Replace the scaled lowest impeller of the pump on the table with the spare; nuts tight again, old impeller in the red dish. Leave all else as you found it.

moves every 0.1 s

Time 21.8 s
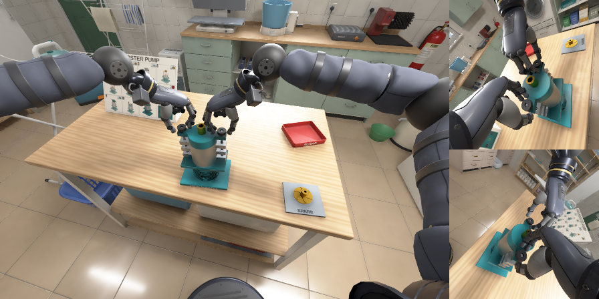C547 R497588349500600500404500529033t515522624i524571625m506570625r490539563l478540557e593543313 L466587353500600500412499452034t515478624i523429625m507429625r490460563l478461558e387536288 E494548

R501500500500540501500r500500502 L500500500500540499500r500500502l501500502
R500499500500541501500r500500502l500500502 L501501500500542499500r500500502
R500500499500543500500r500500502e490500505 L501500500501544500500r500500502
R499500500500546500500t500502500i500498500m500498500r500501502l501499502e482514512 L501500500501546500500t500497500i500501500m500502500
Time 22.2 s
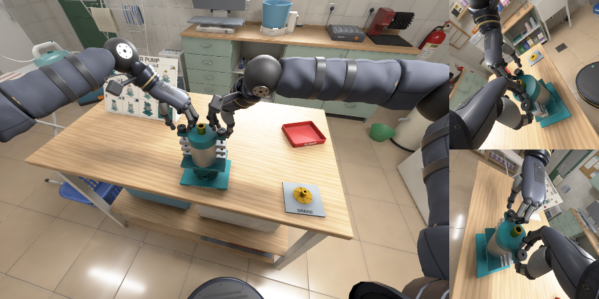C547 R497588349500600500439500580033t515523624i524571625m506570625r490539565l478540559e592537313 L466587353500600500401500514034t515478624i523429625m507429625r490460565l479461560e395548296 E494548

R500500501499550500500t500504500i500496500m500495500 L500500501500549500500t500494500i500503500m500505500
R500499501499554500500i500496500 L500500501500553501500
R499500500500556499500t500504500i500496500m500495500 L500500500501555501500t500495500i500503500m500505500
R499500499500554499500t500504500i500496500m500495500 L501500499501554501500t500495500i500503500m500505500e555487518
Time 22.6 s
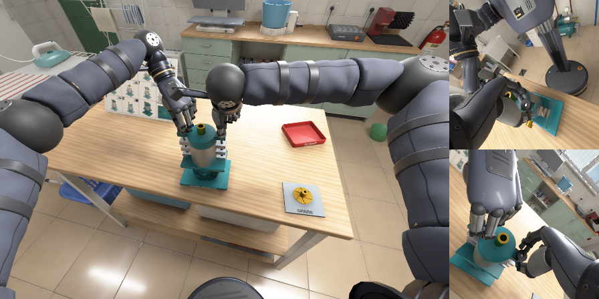C547 R497588349499600500515500599024t515526624i524566625m506565625r490540566l479539560e577538319 L466588353502600500441501581024t515472625i523433625m507434625r490460566l479461560e415549306 E494548

R500499499500537499500t500501500i500496500m500495500 L500499500500537501500i500503501m499500500
R500499499500514499500t500499500i500495500m500501500 Lt500500499i500503501m500499500e517489503
R500500499500485499500i500495500e512498497 L500499500500484502500i500504500
R499500499499460499500t501503500i500499500m500498499 L500499500501459502500i500506500e459497488
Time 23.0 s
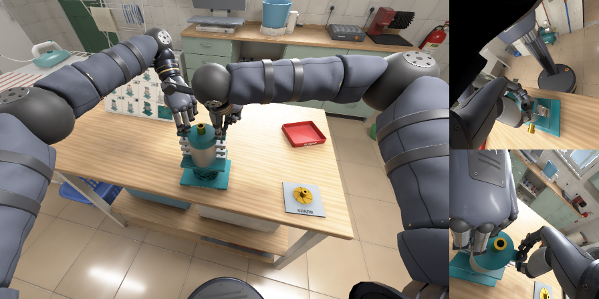C547 R497588349499600500519500598024t515525624i524563626m506565625r490540566l479539560e571536320 L466587353500600499444501583023t515472624i524435626m507433626r490460566l479461560e422545308 E494548

R500500499499447499500t502516496i499494498m500491497r500500498l500500498 L500500499500447501500t500489498i499506498m500505498r500500499l500500499
R500500498500444500500t503528491i498488495m499485494r500500497l500500497 L500500500500444500500t502477494i498511496m499511496r500500497l500500498
R501500499500447501500t503531488i497485494m499483493l501500497e538511486 L500500501500447499500t504467487i497515493m499516493l501500497
R501500500500451501500t502530488r500500497l501500497e530505487 L500499501501451499500i498516494r500500497
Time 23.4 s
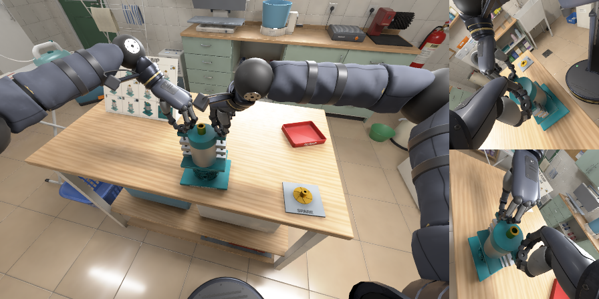C547 R497588349501600500450501587018t517529624i524561625m505563625r490540564l479539557e589541315 L466588353500600499404500527018t515469624i524437625m506434625r490460564l479461558e400545299 E494548

R501499500500454501500i498485494m500483492r500500497 L500499501501453500500r500500497l501499497
R501500501500455501500t500530488l500500497 L500499501501455500500
R501500501500456501500t500529488r500500497 L500499501500457499500t502472489i496515495r500500497l500500498e481480480
R501499501500459501500e495512504 L500499501500459499500t503470487i496516494r500499497l500500498
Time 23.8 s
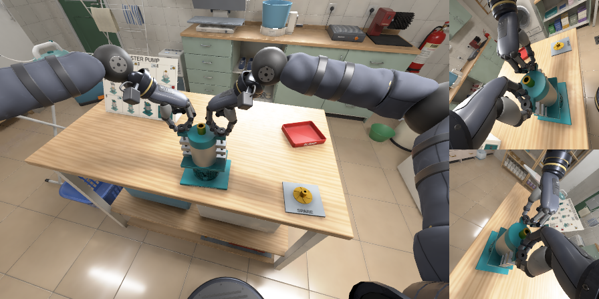C547 R497588349500600501407500537017t517529624i524561625m507562625r491540560l479539554e594545313 L466588353500600500408500460018t516468624i525437625m506435625r490460561l479460555e388539290 E494548

R501500501499461500500i497486495r500501497l500501498 L500499501500461500500m499515494l500500498
R500500501499461500500 L500499501500461500500r500499498l500499498
R500499501499461501500e477510511 L500499501500461500500r500499498l500499498
R500499501500461501500t499530488r499501498l500501499 L500500502500462500500e511482502
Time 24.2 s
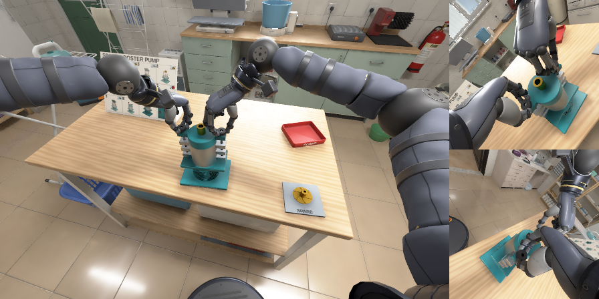C547 R497588349500600500404500473017t517530624i524561625m507563625r491541558l479540552e586550317 L466588353500600499451500413017t516468624i525437625m505435625r490459557l478459552e388528286 E494548

R500500501500460500500 L500500502500461500500e511499509
R500500501500455500500 L499500502500454500500t502470487r499499499l500499499e517508518
R499499501499452500500t499523492i498489496m499487494r500501500 L499500502500451500500t502477492i497512496m500511496r500499499
R499499501499468500500t500508498i499496499m500495498r501500500 L499499502500468501500t500492498i499504499m500504499r500499500
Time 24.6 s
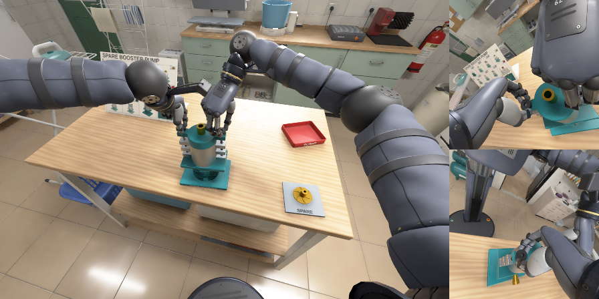C547 R497588349499600500439500420018t517529624i524561625m507563625r490541557l478541552e570552322 L466588353501600500513500401018t515469624i525437625m505435625r490458556l478458551e395527292 E494548

R499500501500492499500t500499500i500501500m500501500 L498499502500492501500t500501500i500499500m500499500r500501501l500501501
R499500501500520499500t500498500i500502500m500502500r500499500 L498500501500520500500t500501500i500497500m500497500
R499500501500541500500t500497500i500503500m500503500e539499491 L498501500499541500500t500501499i500496500m500496500e474512484
R500500500499546500500t500496500i500503500m500503500 L499501500500546500500t500502499i500495500m500495500e476509483
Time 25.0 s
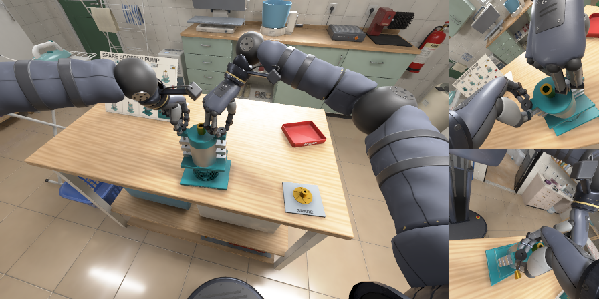C547 R497587349500600501415501447024t517526624i525565626m507566626r490541557l479541552e576551321 L466587353500600499478499403025t516473624i525434625m505432625r490459557l478460552e392529290 E494548

R501500500499544501500t499494500i499507500m500506500r500500503l500499502 L500500500500544500500t499506499i500495500r500500502l501501502
R500500500500542501500t499496500m500504500r500499503l500499505 L500499500500542500500t499506500i499496500m501498500r500499504l501502503
R500499499500540501500t499498500i499504500r500500507l500499505e526484488 L500500500500541499500t499504500r500500505l501501505
R500499499500539500500t499500500l500499503 L500500501500540499500t500501501e497529505
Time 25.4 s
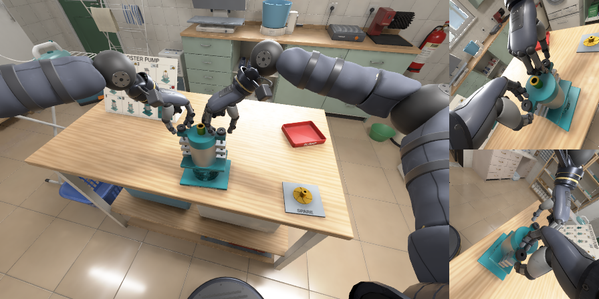C547 R497588349500600500400500506034t516522624i524571626m507570626r490540562l478540556e590548315 L466587353499600500425499434034t515478624i524429625m506429625r490459562l479461556e386535287 E494548

R500500499500540500500t499501500r500500504l500500502e515476489 L499500501500540499500e503541512
R500500500500541501500r500500502l500500502 L499501500500541499500t500499500r500500502l500500502e511547517
R500499500500541501500r500500502 L500501500500541499500t500499500r500500502
R500500499499542500500e493494502 L500501500500542500500r500500502l500500502
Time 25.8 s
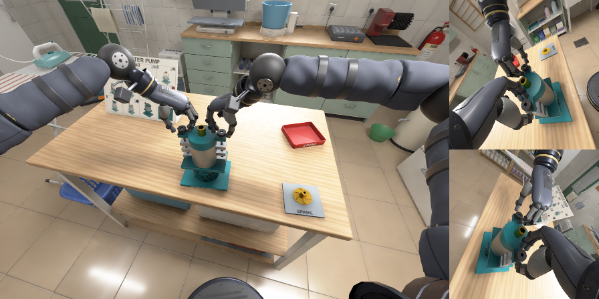C547 R497589349500600500422500562033t515523624i523571626m507571626r490540565l478539558e594538312 L466589353500600500401500489033t515477624i524429625m506430625r490459564l478461559e391553293 E494548

R500501499499545500500l501500501e486514509 L500500500500545500500r500500502
R500500501500548500500t500505500i500495500m500494500e477511513 L501500500500548500500t500495500i500505500m500505500r500501502
R500499502500552500500 L501500501501551500500
R499499500500550500500i500495500m500494500 L500500500501550501500t500495500i500505500m500505500
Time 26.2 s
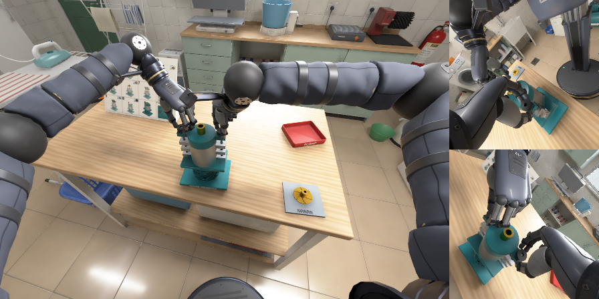C547 R497588349499600499483500599025t515526624i523567626m507565626r490540566l479539559e585539316 L466588353501600500419501558025t515473624i524433625m506434625r490460566l478461560e407553303 E494548

R499499499500542499500t500499500i500494500m500494500 L500499499500541501500t500496500i500505500m500505500
R500500500500534499500i500494500m500494500 L500499500500533501500t500496500i500505500m501500500e535489511
R500500500500530499500i500494500m499499499 L500499500501530501500t499500500i500505500m500499500e529480508
R500500498500522499500t500502500i500499500m499497499 L500499500501522502500t499498499i500501499m500502499e521477504
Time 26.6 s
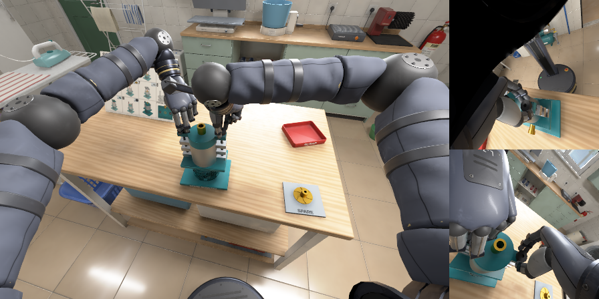C547 R497587349499600501532500595023t515524624i524562626m506564626r490540566l479539559e571537320 L466587353501600499456501590022t516473625i524437626m506434625r490460566l478461560e422548309 E494548

R500500498499511499500t501515497i499495498m499492496r500500499l500500499 L500499500501510501500t500487496i499506498m499508498r500500498l501500499
R501500498499491499500t502526492i498488495m499486494r500500497l500500497 L500499500501490501500t501475491i498511496m499513495r500500497l501500497e491494498
R501500499499466499500t504532487i497484493m499482491e531500493 L500499500500466501500t501476492e467497490
R501500499500450500500t503530488i497484494m500483492r500500497 L500499500500450500500i498511496r500500497l501500497
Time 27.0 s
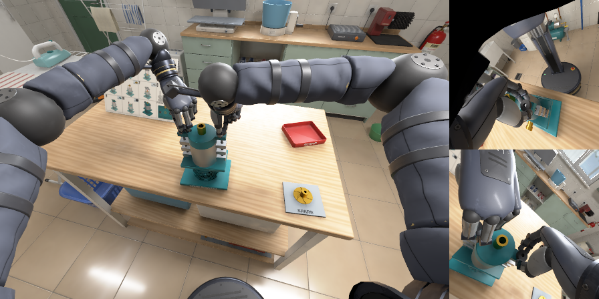C547 R497588349500600500515500599018t516528624i524561625m505562625r491540564l479539557e574537319 L466588353500600500441500581018t516470624i524438625m505436625r490460564l479461557e419545307 E494548

R501499499500445500500t502530488i497484494m500483493r500500497l501501498 L500499500500444500500t502475491i498513496m500513495r500500497l501500497
R500499500500446500500i497483494l501501498e542512486 L500499501500445500500t503472489i497514495m500515494
R500500500500449501500t500529488m499483492r500500497l501501498e531506487 L500499501500449500500t503470487i497515494m500516493r500500497l500500498
R501500500500452501500r499500497l500500498 L500499501501452499500r500500497l500500498
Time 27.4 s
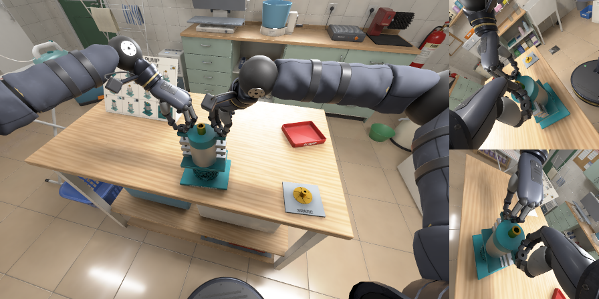C547 R497588349501600500434501575017t518529624i524562625m505562626r491540560l479540554e591541314 L466588353499600499400499506017t516470624i524438625m506436625r490460560l479461554e397545297 E494548

R501500500500455501500 L500499501501455499500l500500498
R501500500500456501500t499529488r500501497l500500498 L499499501501456500500r500499498l500499498e478480478
R501500500500457501500 L499499502500457500500
R501499501500460501500e490509506 L499499501501459500500
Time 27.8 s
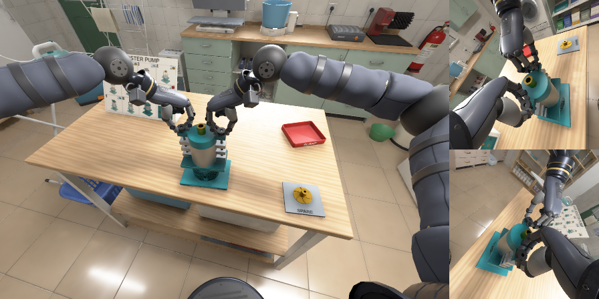C547 R497588349500600500402500520017t517529624i524562626m505562626r491541557l479540552e593547314 L466588353500600499417499445017t517469624i524438625m506436625r491460558l479460552e387537289 E494548

R500500501500461500500t498529488r499501499l500501499 L499499501501461500500r499499499l500499499
R500500501500461500500 L499499501500461500500e506472495
R500499501499461500500 L499499501500461500500
R500500501500461500500t498529488r500502499 L499499501500462500500t501471488r500499499l500499499e510492506
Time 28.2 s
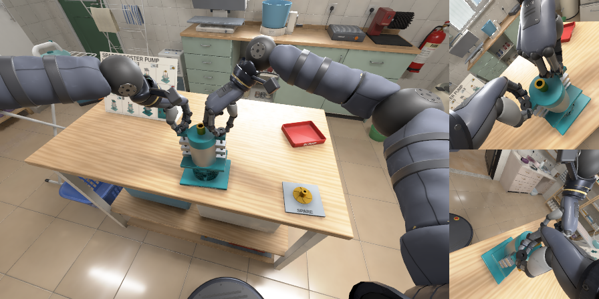C547 R497587349500600500407500463017t517529624i524562626m505562626r490542557l478541551e584551318 L466587353500600499460500408017t517469624i524438625m506436625r490459557l478459551e389526286 E494548

R500500501500456500500 L498499501500457501500e513508515
R500500501500450500500 L498499501500450501500
R499499501500462500500 L498499501501462500500r500498499
R499499501500483500500 L498499501501483500500
